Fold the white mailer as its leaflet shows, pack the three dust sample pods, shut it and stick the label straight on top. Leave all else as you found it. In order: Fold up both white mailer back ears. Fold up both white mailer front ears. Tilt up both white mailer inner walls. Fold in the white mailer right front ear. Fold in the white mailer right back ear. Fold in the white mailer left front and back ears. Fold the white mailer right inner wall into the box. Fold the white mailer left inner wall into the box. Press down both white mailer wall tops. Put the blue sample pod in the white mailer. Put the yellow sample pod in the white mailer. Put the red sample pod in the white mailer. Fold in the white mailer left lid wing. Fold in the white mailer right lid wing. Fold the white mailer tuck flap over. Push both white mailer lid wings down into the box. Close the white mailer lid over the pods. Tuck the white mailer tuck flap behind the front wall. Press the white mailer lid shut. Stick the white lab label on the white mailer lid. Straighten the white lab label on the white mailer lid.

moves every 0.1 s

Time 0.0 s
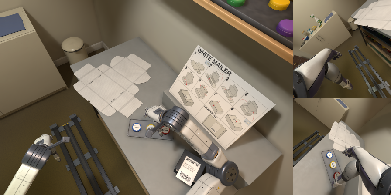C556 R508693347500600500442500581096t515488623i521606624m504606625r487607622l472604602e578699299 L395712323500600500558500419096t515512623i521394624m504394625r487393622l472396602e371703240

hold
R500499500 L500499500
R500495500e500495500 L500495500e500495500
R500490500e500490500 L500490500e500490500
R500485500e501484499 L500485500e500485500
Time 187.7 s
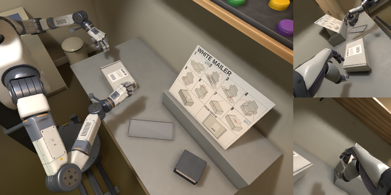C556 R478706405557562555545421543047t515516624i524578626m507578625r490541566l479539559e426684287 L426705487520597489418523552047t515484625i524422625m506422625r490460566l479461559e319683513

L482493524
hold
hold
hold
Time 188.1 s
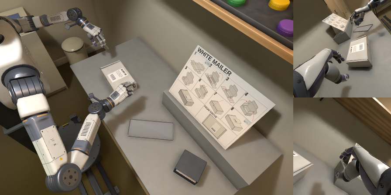C556 R478706405557562554545421543047t515516624i524578626m507578625r490541566l479539559e426684287 L422703493524596488415527546047t515484625i524422625m506422625r490460566l479461559e311680513

hold
hold
hold
hold
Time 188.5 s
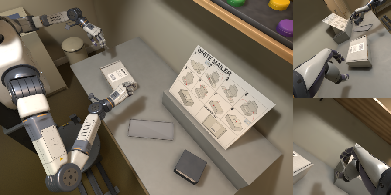C556 R478706405557562554545421543047t515516624i524578626m507578625r490541566l479539559e426684287 L421703493523596488415526546047t515484625i524422625m506422625r490460566l479461559e311680513

hold
L500500500500499500500
hold
hold
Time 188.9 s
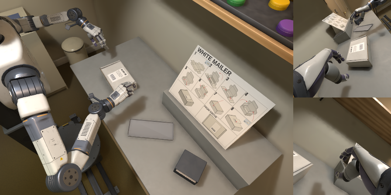C556 R478706405557562554545421543047t515516624i524578626m507578625r490541566l479539559e426684287 L422703493523596488415526545047t515484625i524422625m506422625r490460566l479461559e311680513

hold
hold
hold
hold
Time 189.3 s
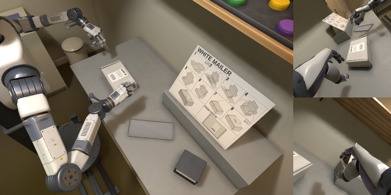C556 R478706405557562554545421543047t515516624i524578626m507578625r490541566l479539559e426684287 L422703493523596488415526545047t515484625i524422625m506422625r490460566l479461559e311680513

hold
hold
hold
hold
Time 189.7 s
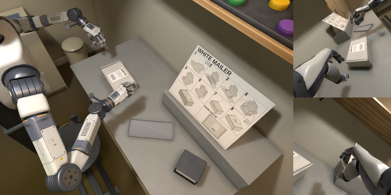C556 R478706405557562554545421543047t515516624i524578626m507578625r490541566l479539559e426684287 L422703493523596488415526545047t515484625i524422625m506422625r490460566l479461559e311680513

done
